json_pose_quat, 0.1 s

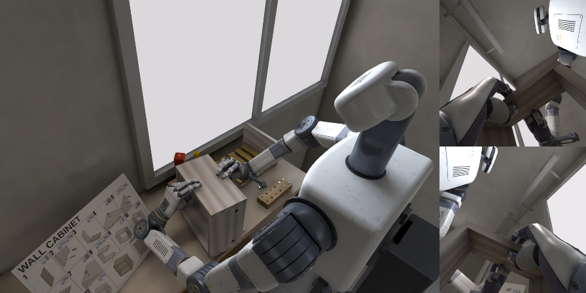R 462 -6 244, -9 99 5, -1 -6 100, 9, tips 16 42 123, 27 66 127, 3 66 127, -10 43 57, -22 42 51. L 484 93 244, -12 -99 0, 2 -1 -100, 9, tips 15 -43 122, 22 -67 127, 6 -67 128, -10 -43 56, -22 -42 51. Base. Camera -71 545 1031, 54 -55 -64, -69 -73 4
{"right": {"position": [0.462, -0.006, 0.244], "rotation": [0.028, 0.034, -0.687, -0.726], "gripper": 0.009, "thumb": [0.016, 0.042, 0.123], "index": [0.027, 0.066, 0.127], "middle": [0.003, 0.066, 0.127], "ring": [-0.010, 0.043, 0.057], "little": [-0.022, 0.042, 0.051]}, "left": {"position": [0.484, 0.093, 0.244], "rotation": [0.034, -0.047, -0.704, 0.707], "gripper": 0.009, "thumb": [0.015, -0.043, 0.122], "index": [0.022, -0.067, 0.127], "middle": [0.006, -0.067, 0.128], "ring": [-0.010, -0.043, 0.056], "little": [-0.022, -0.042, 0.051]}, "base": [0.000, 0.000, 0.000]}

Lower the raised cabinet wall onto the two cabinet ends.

{"right": {"position": [0.464, -0.005, 0.222], "rotation": [0.037, 0.031, -0.698, -0.715], "gripper": 0.000, "thumb": [0.021, 0.078, 0.099], "index": [0.019, 0.036, 0.114], "middle": [0.005, 0.039, 0.113], "ring": [-0.010, 0.043, 0.056], "little": [-0.021, 0.041, 0.051]}, "left": {"position": [0.487, 0.092, 0.224], "rotation": [0.043, -0.042, -0.714, 0.698], "gripper": 0.000, "thumb": [0.021, -0.077, 0.100], "index": [0.020, -0.037, 0.115], "middle": [0.005, -0.035, 0.112], "ring": [-0.010, -0.044, 0.056], "little": [-0.021, -0.041, 0.052]}}
